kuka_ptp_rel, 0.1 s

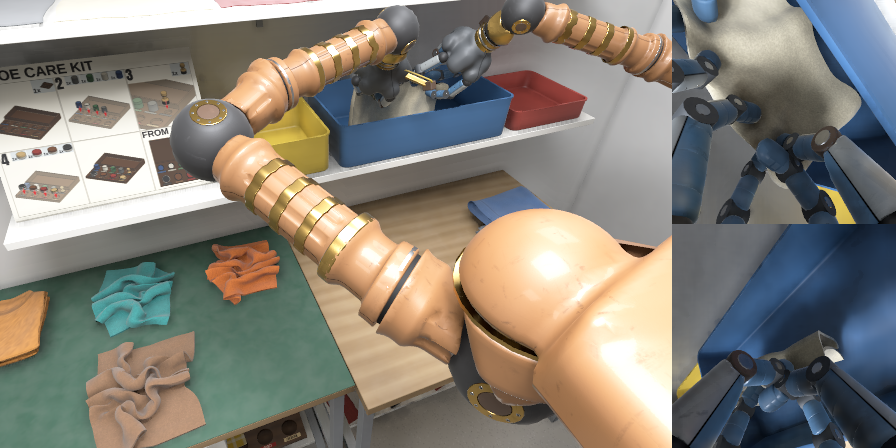R joints 42 97 -72 103 70 -72 -120, 842 -98 502, 66 25 -71, -73 2 -68, 3, tips 0 1 171, -20 0 142, -4 24 181, -48 1 179. L joints 39 104 -79 104 69 -69 76, 836 65 498, 69 -19 -70, -72 -13 -68, 6, tips 0 0 172, 48 0 179, 3 -25 179, 20 0 142. Torso joints 344. Base. Camera -96 506 920, 72 -27 -64, -34 -94 1

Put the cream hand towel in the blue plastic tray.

R: PTP_REL {A1 -0.27, A2 -0.41, A3 -0.56, A4 -0.43, A5 -1.06, A6 0.66, A7 -0.19}
R: GRIP(0.0)
L: PTP_REL {A1 -0.15, A2 -0.34, A3 -0.65, A4 -0.38, A5 -0.91, A6 0.93, A7 -0.02}
L: GRIP(0.0)
